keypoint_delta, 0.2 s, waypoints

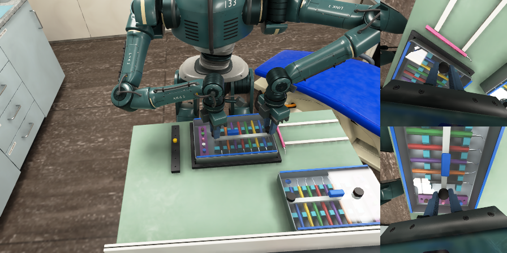R 29 733 663, 0 100 0, 31 0 -95, 24. L 222 733 670, 0 100 0, 40 0 -92, 24. Base. Camera 1647, -6 72 69, 100 8 0

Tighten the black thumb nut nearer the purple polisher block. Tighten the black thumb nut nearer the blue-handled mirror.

R500500500507499477492499523 L500500500490500522510500478 B500500500
